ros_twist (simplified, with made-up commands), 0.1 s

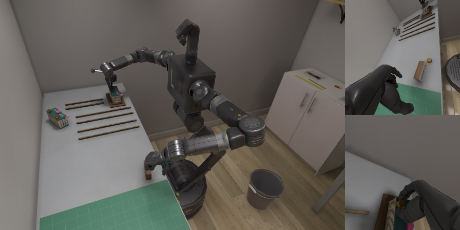R 378 -529 919, 1 0 -100, -33 -94 0, 18, tips 14 28 124, 24 61 125, 6 63 125, -10 43 56, -22 42 51. L 328 378 967, 0 0 -100, -64 77 0, 52, tips 15 -1 124, 15 -93 125, 6 -44 74, -9 -40 66, -21 -39 60. Base. Camera 566 1019 1811, -34 -72 -61, -92 39 6

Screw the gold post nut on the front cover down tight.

right_twist: {linear: {x: 0.000, y: 0.000, z: 0.000}, angular: {x: 0.00, y: 0.00, z: -0.05}}
right_gripper: {position: 0.005}
right_thumb: {thumb_x: 0.000, thumb_y: -0.049, thumb_z: 0.010}
right_index: {index_x: 0.000, index_y: 0.031, index_z: 0.010}
right_middle: {middle_x: 0.000, middle_y: 0.021, middle_z: 0.010}
right_ring: {ring_x: 0.000, ring_y: 0.000, ring_z: 0.000}
right_little: {little_x: 0.000, little_y: 0.000, little_z: 0.000}
left_twist: {linear: {x: 0.000, y: 0.000, z: 0.000}, angular: {x: 0.00, y: 0.00, z: 0.00}}
left_gripper: {position: 0.052}
left_thumb: {thumb_x: 0.000, thumb_y: 0.000, thumb_z: 0.000}
left_index: {index_x: 0.000, index_y: 0.000, index_z: 0.000}
left_middle: {middle_x: 0.000, middle_y: 0.000, middle_z: 0.000}
left_ring: {ring_x: 0.000, ring_y: 0.000, ring_z: 0.000}
left_little: {little_x: 0.000, little_y: 0.000, little_z: 0.000}
cmd_vel: {linear: {x: 0.000, y: 0.000}, angular: {z: 0.00}}
